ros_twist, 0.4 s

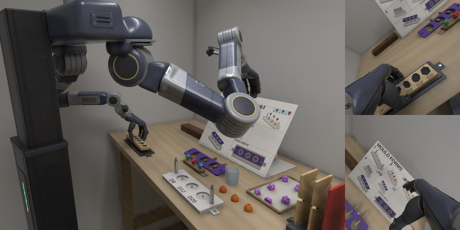R 525 -273 293, 0 0 -100, 100 0 0, 96, tips 15 -12 123, 21 106 124, 4 106 125, -13 107 122, -28 104 102. L 367 193 38, -10 -5 -99, -94 33 8, 38, tips 16 -19 124, 20 -73 126, 4 -72 125, -12 -71 122, -28 -68 110. Base. Camera -293 -759 469, 66 70 -26, 72 -69 -1

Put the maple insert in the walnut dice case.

right_twist: {linear: {x: 0.000, y: 0.000, z: 0.000}, angular: {x: 0.00, y: 0.00, z: 0.00}}
right_gripper: {position: 0.096}
right_thumb: {thumb_x: 0.000, thumb_y: 0.000, thumb_z: 0.000}
right_index: {index_x: 0.000, index_y: 0.000, index_z: 0.000}
right_middle: {middle_x: 0.000, middle_y: 0.000, middle_z: 0.000}
right_ring: {ring_x: 0.000, ring_y: 0.000, ring_z: 0.000}
right_little: {little_x: 0.000, little_y: 0.000, little_z: 0.000}
left_twist: {linear: {x: 0.002, y: -0.003, z: -0.016}, angular: {x: 0.02, y: 0.05, z: -0.01}}
left_gripper: {position: 0.023}
left_thumb: {thumb_x: 0.000, thumb_y: 0.000, thumb_z: 0.000}
left_index: {index_x: 0.000, index_y: 0.000, index_z: 0.000}
left_middle: {middle_x: 0.000, middle_y: 0.000, middle_z: 0.000}
left_ring: {ring_x: 0.000, ring_y: 0.000, ring_z: 0.000}
left_little: {little_x: 0.000, little_y: 0.000, little_z: 0.000}
cmd_vel: {linear: {x: 0.000, y: 0.000}, angular: {z: 0.000}}
